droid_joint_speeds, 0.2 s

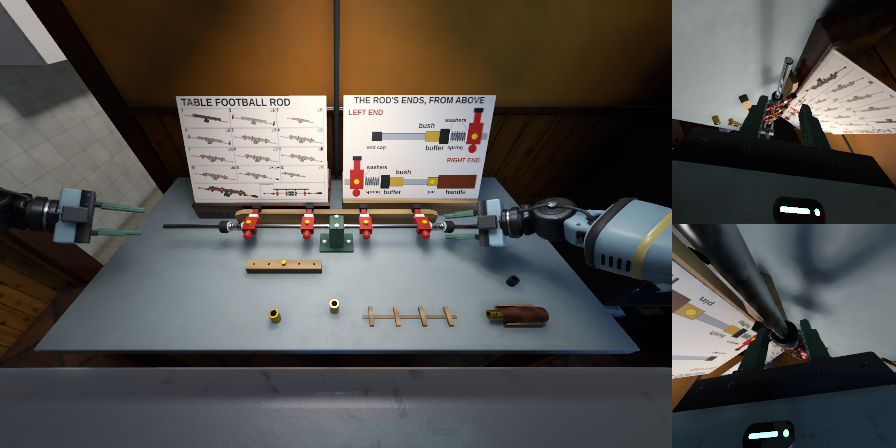R joints 94 66 -107 88 -30 33 53, 537 -318 976, 43 70 -57, -80 1 -60, 45. L joints 93 78 -96 73 -30 62 47, 493 484 1041, 42 -71 -57, 81 0 59, 44. Torso joints 504. Base. Head 0 46. Camera 111 0 1430, 69 0 -72, 0 -100 0

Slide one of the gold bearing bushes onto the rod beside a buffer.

[0.07, 0.07, -0.03, 0.09, -0.05, 0.00, 0.07, 0.59, 0.00, 0.00, 0.00, 0.00, 0.00, 0.00, 0.00, 0.60, 0.000, 0.000, 0.000, 0.00, 0.00, 0.00]
